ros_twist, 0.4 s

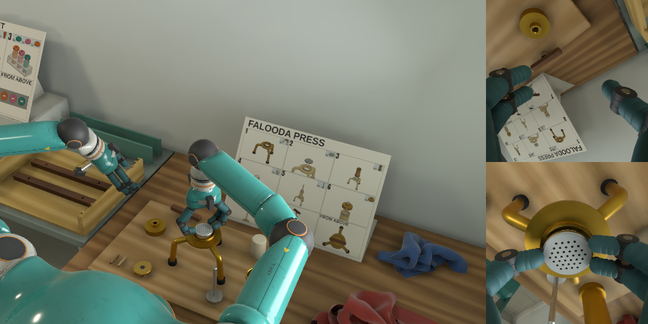R 491 42 128, -1 0 -100, 81 -58 -1, 39, tips 0 -29 130, 12 26 131, -12 28 130. L 510 276 204, 54 -20 -81, 64 73 25, 70, tips 0 44 145, 12 -43 147, -12 -43 147. Base. Camera -485 -483 1160, 74 32 -59, 43 -90 4

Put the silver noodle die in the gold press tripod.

right_twist: {linear: {x: -0.001, y: 0.001, z: -0.014}, angular: {x: 0.00, y: 0.00, z: 0.00}}
right_gripper: {position: 0.024}
right_thumb: {thumb_x: 0.000, thumb_y: 0.000, thumb_z: 0.000}
right_index: {index_x: 0.000, index_y: 0.000, index_z: 0.000}
right_middle: {middle_x: 0.000, middle_y: 0.000, middle_z: 0.000}
left_twist: {linear: {x: 0.000, y: 0.000, z: 0.000}, angular: {x: 0.00, y: 0.00, z: 0.00}}
left_gripper: {position: 0.070}
left_thumb: {thumb_x: 0.000, thumb_y: 0.000, thumb_z: 0.000}
left_index: {index_x: 0.000, index_y: 0.000, index_z: 0.000}
left_middle: {middle_x: 0.000, middle_y: 0.000, middle_z: 0.000}
cmd_vel: {linear: {x: 0.000, y: 0.000}, angular: {z: 0.000}}
